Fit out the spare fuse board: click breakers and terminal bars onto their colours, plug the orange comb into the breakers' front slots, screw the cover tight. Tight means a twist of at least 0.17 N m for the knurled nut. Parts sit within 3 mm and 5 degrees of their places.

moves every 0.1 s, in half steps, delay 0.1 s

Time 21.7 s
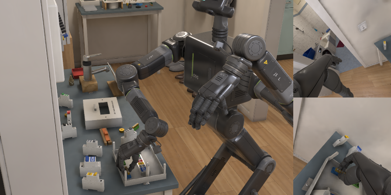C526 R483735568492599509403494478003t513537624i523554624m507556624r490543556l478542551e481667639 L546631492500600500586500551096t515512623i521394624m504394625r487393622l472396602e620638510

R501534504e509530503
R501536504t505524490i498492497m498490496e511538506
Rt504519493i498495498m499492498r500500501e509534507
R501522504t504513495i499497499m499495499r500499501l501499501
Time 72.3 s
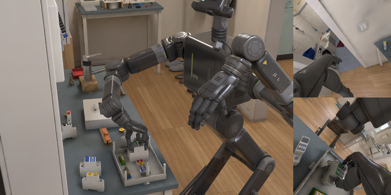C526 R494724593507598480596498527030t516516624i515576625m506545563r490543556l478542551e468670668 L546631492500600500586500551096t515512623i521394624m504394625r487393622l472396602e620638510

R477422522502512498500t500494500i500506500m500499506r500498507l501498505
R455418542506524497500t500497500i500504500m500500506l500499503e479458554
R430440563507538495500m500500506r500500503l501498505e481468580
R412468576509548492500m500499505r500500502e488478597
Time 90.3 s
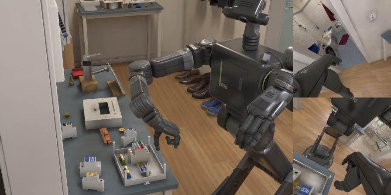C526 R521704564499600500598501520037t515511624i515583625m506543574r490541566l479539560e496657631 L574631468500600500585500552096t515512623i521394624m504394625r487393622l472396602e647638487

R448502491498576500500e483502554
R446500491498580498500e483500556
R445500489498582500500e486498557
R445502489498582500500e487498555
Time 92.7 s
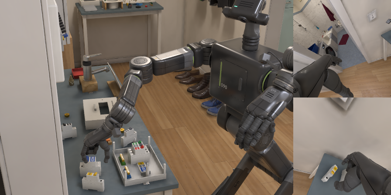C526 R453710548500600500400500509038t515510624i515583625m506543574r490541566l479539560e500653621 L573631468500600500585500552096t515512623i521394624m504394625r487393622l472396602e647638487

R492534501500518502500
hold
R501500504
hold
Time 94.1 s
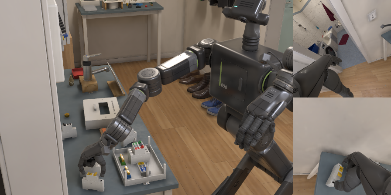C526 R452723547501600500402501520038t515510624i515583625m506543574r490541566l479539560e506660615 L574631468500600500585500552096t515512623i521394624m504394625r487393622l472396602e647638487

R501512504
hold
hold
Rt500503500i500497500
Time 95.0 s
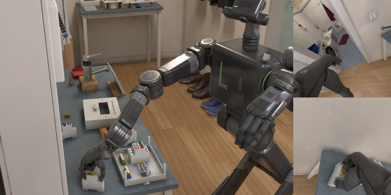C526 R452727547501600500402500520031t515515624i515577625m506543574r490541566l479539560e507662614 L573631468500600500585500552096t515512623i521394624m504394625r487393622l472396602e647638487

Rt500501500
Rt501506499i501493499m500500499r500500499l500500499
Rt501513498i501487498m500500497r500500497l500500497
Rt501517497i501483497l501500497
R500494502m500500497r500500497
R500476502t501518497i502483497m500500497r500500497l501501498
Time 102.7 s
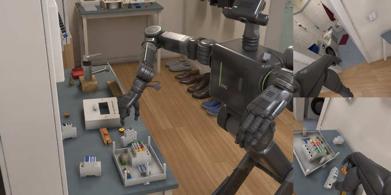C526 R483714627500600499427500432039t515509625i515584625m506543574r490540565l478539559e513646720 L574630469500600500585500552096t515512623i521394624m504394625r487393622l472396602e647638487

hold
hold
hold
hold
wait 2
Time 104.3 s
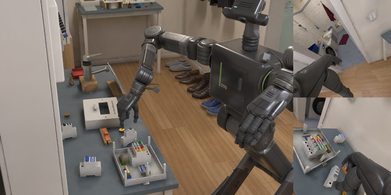C526 R483715627500600499427500432039t515510625i515584625m506543574r490540566l478539559e512647720 L574630468500600500585500552096t515512623i521394624m504394625r487393622l472396602e647638487

R500536500500498500500
R500544500
R498540502
R500532502
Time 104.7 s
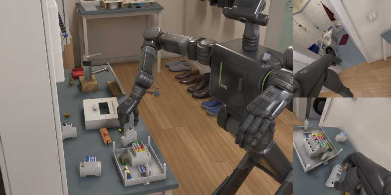C526 R483722627500600500427500431039t515510625i515584625m506543574r490540566l478539559e511649718 L574630468500600500585500552096t515512623i521394624m504394625r487393622l472396602e647638487

R500524500
R500514500
hold
hold
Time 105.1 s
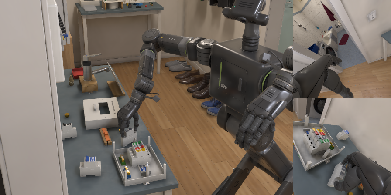C526 R483727627500600500427500431039t515510625i515584625m506543574r490540566l478539559e510650717 L574630468500600500585500552096t515512623i521394624m504394625r487393622l472396602e647638487

Rt500502500i500497500
Rt500508500i500495500
Rt500504500
Rt500504500i500495500
Rt500503500i500495500
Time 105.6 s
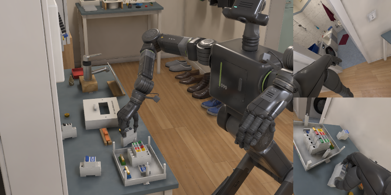C526 R483727627500600500427500432032t515515625i515580625m506543574r490540566l478539559e510650717 L574630468500600500585500552096t515512623i521394624m504394625r487393622l472396602e647638487

hold
Rt501500500i500499500
Rt501505499i501494499m500500499
Rt501511498i501488498m500500497r500500497l501500498
Rt501518497i502482496
R500496500m500500497l501501497
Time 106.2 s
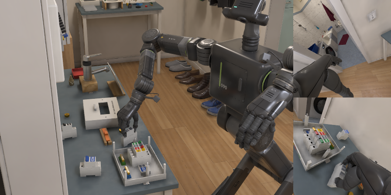C526 R483727627500600500427500432026t515518624i516574625m506543573r490540565l479539559e510650717 L574630468500600500585500552096t515512623i521394624m504394625r487393622l472396602e647638487

R500478500t501517497i502483496m500500497r500500497l501500497
R498456500m500500497
R498448500m500500497r500500497l500500498
R500454500m500500497r500501497l500500498
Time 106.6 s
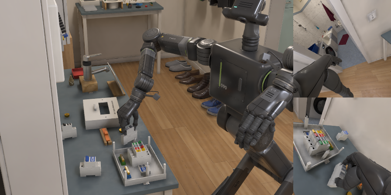C526 R482721627500600499427499432025t515519624i516573625m506543569r490540561l479539555e512648719 L574630468500600500585500552096t515512623i521394624m504394625r487393622l472396602e647638487

R500470500
Rm500500497r500501497l500501498
hold
hold
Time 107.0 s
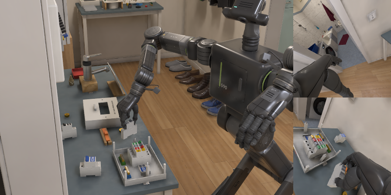C526 R483717627500600500427500431025t515519624i516573625m506543566r490541558l479540553e512647720 L574630468500600500585500552096t515512623i521394624m504394625r487393622l472396602e647638487

R500472500m500501498r500501499l500501499
R500442500
R500406500
R503390493502502500500m500501499r500501499l500501499e500472502
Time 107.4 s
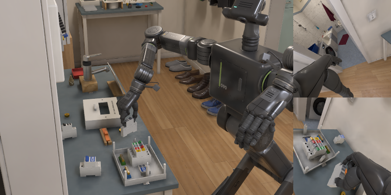C526 R482712627500600499427500432025t515519624i516573625m506544563r490542557l478541552e513646720 L574630468500600500585500552096t515512623i521394624m504394625r487393622l472396602e647638487

R513400457502512500500
R526432416500522500500
R535468386500530498500
R537488374500532500500
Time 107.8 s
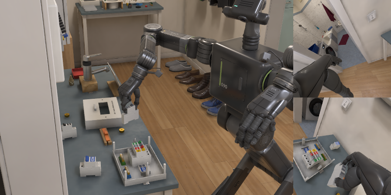C526 R486692616500600500420500439026t515519624i516573625m506545562r490542556l478542551e502640707 L574630469500600500585500552096t515512623i521394624m504394625r487393622l472396602e647638487

R540498367502534500500e417486315
R541500371500534500500e441486313
R540502379500532500500e465488321
R537510396500528500500e487500342
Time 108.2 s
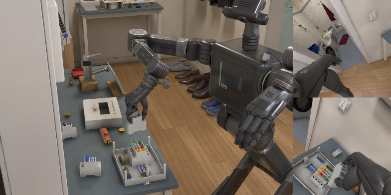C526 R494692590500600500408501460026t515519624i516573625m506545562r490542556l478542551e489638671 L573631468500600500585500552096t515512623i521394624m504394625r487393622l472396602e647638487

R526530428500520500500e497516389
R514550463498512500500e502530439
R503568493e501540480
R501568504e502538489
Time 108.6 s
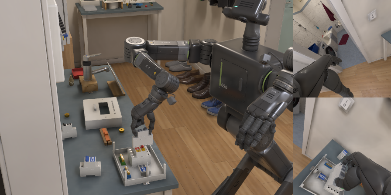C526 R498700576501600501404501472026t515519624i516573625m506545562r490542556l478542551e489643655 L574631468500600501585500552096t515512623i521394624m504394625r487393622l472396602e647638487

R499572508e502540498
R499568506e502540500
R499562506t502517497e502534500
R501550506e503526495
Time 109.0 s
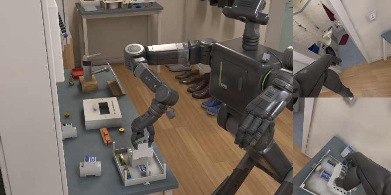C526 R498712577501600500404501472026t515519624i516573625m506545562r490542556l478542551e489649655 L573630468500600500585500552096t515512623i521394624m504394625r487393622l472396602e647638487

R501526506
hold
hold
hold
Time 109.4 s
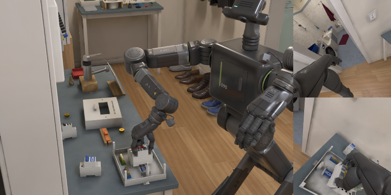C526 R498720578500600500404500472026t515519624i516573625m506545562r490542556l478542551e489652655 L573631468500600500585500552096t515512623i521394624m504394625r487393622l472396602e647638487

hold
hold
hold
R499496504
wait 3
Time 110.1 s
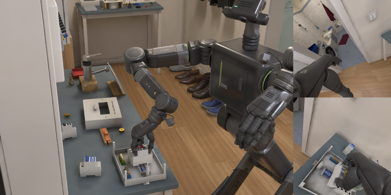C526 R498719578500600500404501472026t515519624i516573625m506545562r490542556l478542551e489652656 L574631468500600500585500552096t515512623i521394624m504394625r487393622l472396602e647638487

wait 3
R501510508
R500520512500502500500
R500526512
R499526506
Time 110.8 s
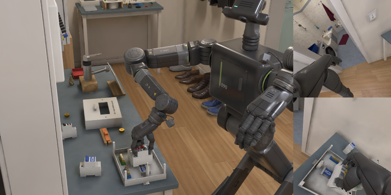C526 R498721579501600500404501472026t516519624i516573625m506545562r490542556l478542551e489654656 L574631468500600500585500552096t515512623i521394624m504394625r487393622l472396602e647638487

R501526504
R502526502
R503522504
R501522506502500500500
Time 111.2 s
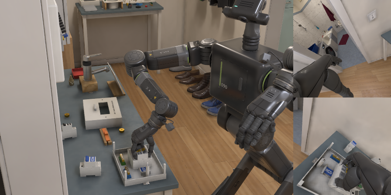C526 R498725579500600499404500472026t515518624i516573625m506545562r490542556l478542551e490656656 L574630468500600500585500552096t515512623i521394624m504394625r487393622l472396602e647638487

hold
hold
R499528506
R499536506
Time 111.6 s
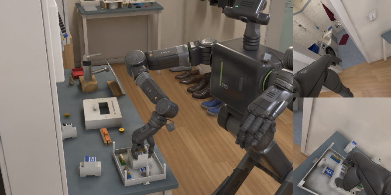C526 R498725579499600499404499472026t515518624i515572625m506545562r490542556l478542551e490657656 L574630468500600500585500552096t515512623i521394624m504394625r487393622l472396602e647638487

R501538506
R501536506
R501522506e501504494
R501506506e499494496
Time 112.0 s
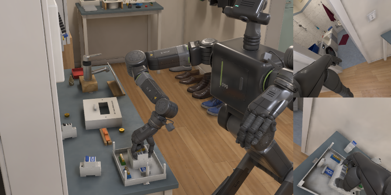C526 R498725579500600499404500473026t515518624i515572625m506545562r490542556l478542551e490656656 L574630469500600500585500552096t515512623i521394624m504394625r487393622l472396602e647638487

R501498506
R501492504
R503490504
R502492502
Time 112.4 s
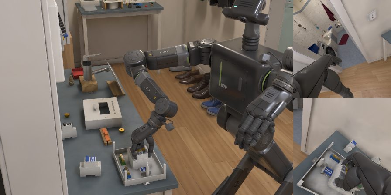C526 R498725580501600501404501473026t515518624i516573625m506545562r490542556l478542551e490655656 L573631468500600500585500552096t515512623i521394624m504394625r487393622l472396602e647638487

hold
Rt500517496i501482496
hold
Rt500508499i501491499
R500496502t501500500i501500500
Rt501499500i501501500
R500500502t501499500i501502500
Rt500498500i500502500
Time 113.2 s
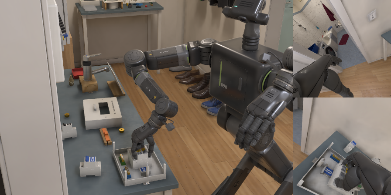C526 R498725579500600500404500472028t515517624i516575625m506545562r490542556l478542551e490655656 L574631468500600500585500552096t515512623i521394624m504394625r487393622l472396602e647638487

Rt500498500i500502500
R501482504t500495500i499505500m500499504r500500503l501498502
R499454504t500496500m500498507r500499504l500499503
R480426499500502500500t500496500i499505500m500498508r500498507l501498506
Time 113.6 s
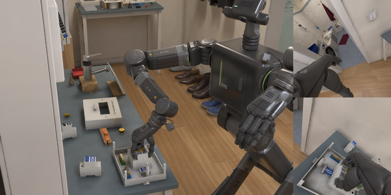C526 R498724580500600501404500472032t515514624i516577625m506545563r490542556l478542551e490655656 L574631468500600500585500552096t515512623i521394624m504394625r487393622l472396602e647638487

R448412495500506500500t500497500i500504500m500499507l500499504e494444513
R414424486500510500500m500500505r500500504e496450511
R385454481500512500500i500502500r500500502l500500502e499470504
R369486480500514500500m500501502r500500502e501492492
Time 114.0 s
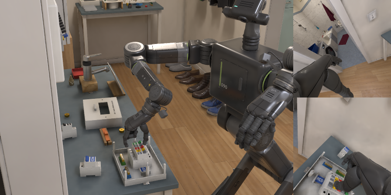C526 R486708577500600501403500477038t515510624i515583625m506543573r490541563l478540557e489645659 L574631468500600500585500552096t515512623i521394624m504394625r487393622l472396602e647638487

R362496479498516500500e501500484
R364502479498516500500r500500502l501500501e501506473
R371512482498514502500e503512461
R396526486500512502500l500500501
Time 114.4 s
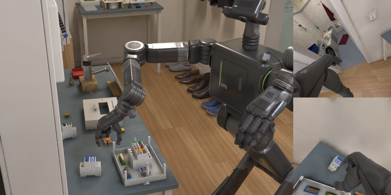C526 R462707573501600500401501486039t515510624i515584625m506544574r490541565l478540558e489645656 L573631468500600500585500552096t515512623i521394624m504394625r487393622l472396602e647638487

R434538491500508502500
R469540497
R490522502
R498506502498500502500l501499501
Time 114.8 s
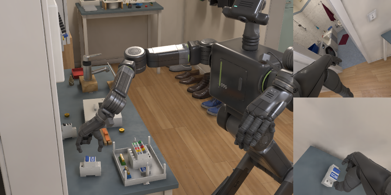C526 R446714571501600501400501492039t515510624i515584625m506544574r490541566l478540559e490650649 L573631468500600500585500552096t515512623i521394624m504394625r487393622l472396602e648638487

hold
hold
hold
hold
hold
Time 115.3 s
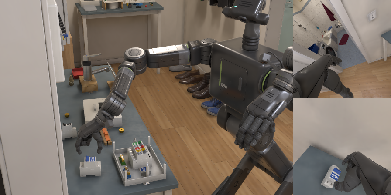C526 R446714571500600500400500492039t515510624i515584625m506544574r490541566l479539560e490650649 L574631468500600500585500552096t515512623i521394624m504394625r487393622l472396602e648638487

hold
R502498502
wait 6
R501518504
R501536504
R501544504
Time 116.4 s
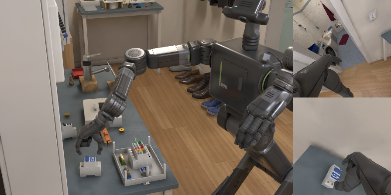C526 R446718571500600500400500492039t515510624i515584625m506544574r490541566l479539560e490652649 L574631468500600500585500552096t515512623i521394624m504394625r487393622l472396602e648638487

R500536502
R500530502
R501524504
R501512504
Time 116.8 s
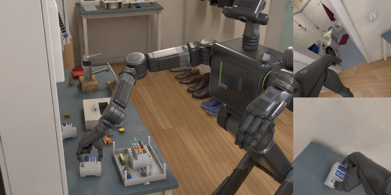C526 R446725571500600500400500492039t515510624i515584625m506544574r490541566l479539560e491656648 L573631468500600500585500552096t515512623i521394624m504394625r487393622l472396602e648638487

hold
R500498502
Rt500502500i500497500
Rt500504500i500495500
Rt500504500i500495500
Rt500504500i500495500
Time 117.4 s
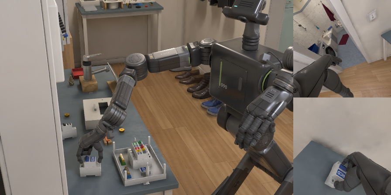C526 R446726571500600500400500492037t515511624i515581625m506544574r490541566l479539560e491656648 L573631468500600500585500552096t515512623i521394624m504394625r487393622l472396602e648638487

Rt500504500i500495500
hold
Rt500504500i500499500
Rt500501500i500498500
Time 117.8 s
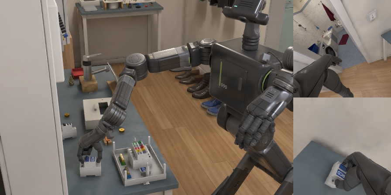C526 R446726571500600500400500492028t515516624i515576625m506544574r490541566l479539560e491656648 L573631468500600500585500552096t515512623i521394624m504394625r487393622l472396602e648638487

Rt501508499i501491499m500500498r500500498l500501498
Rt501514497i502484497m500500497r500500497l500500497
R500494502t501518497i502481496m500500497l501500497
R500476502m500500497r500500497l501500497e498482500
R500454502t501519496i502481495m500500497r500500497e494472503
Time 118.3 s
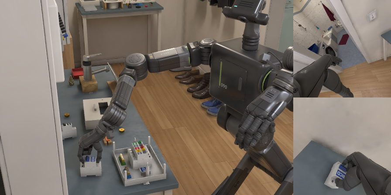C526 R446725571500600500400500492025t515518624i516573625m506544571r490541564l479539557e491655648 L573631468500600500585500552096t515512623i521394624m504394625r487393622l472396602e648638487

R500446502i502481496m500500497l500500498e495470505
R501452504m500500497r500500497l500500498
R500468502m500500497l500500498
R500484502
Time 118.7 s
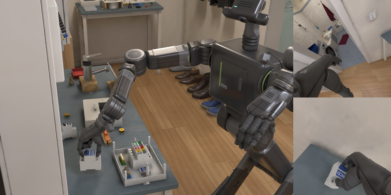C526 R446716571500600500400500492025t515519624i515573626m506544567r491540560l479539554e490650649 L574631468500600500585500552096t515512623i521394624m504394625r487393622l472396602e647638487

Ri502481495m500500497r499501497l500501498
hold
hold
R502468502m500501498r500501498l500501499
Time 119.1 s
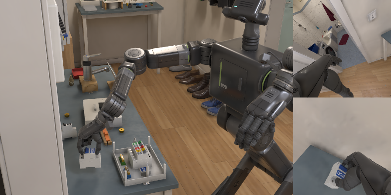C526 R446716571500600500400500492025t515519624i515573625m506544564r490541557l479540552e490650649 L573631468500600500585500552096t515512623i521394624m504394625r487393622l472396602e647638487

R505442503500494500500
R517428503500472500500
R531442505500446500500e493468554
R543460503500426500500e495478564
